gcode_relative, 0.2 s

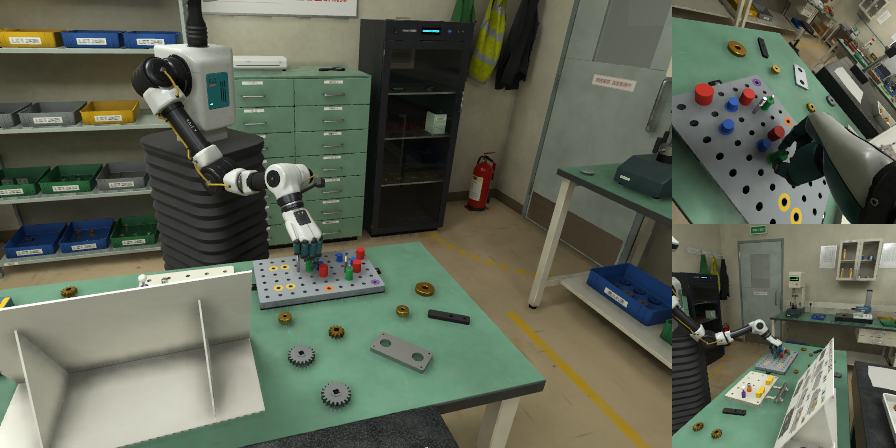R 606 -198 54, 0 0 -100, 94 -33 0, 6, tips 16 32 124, 16 60 126, 7 45 63, -10 43 57, -21 41 52. Base. Camera 1183 -925 624, -51 74 -45, 82 58 3

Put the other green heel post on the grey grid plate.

G91 G1 X0.2 Y-0.1 Z-4.4 A0.0 B0.0 C0.0 S0.0
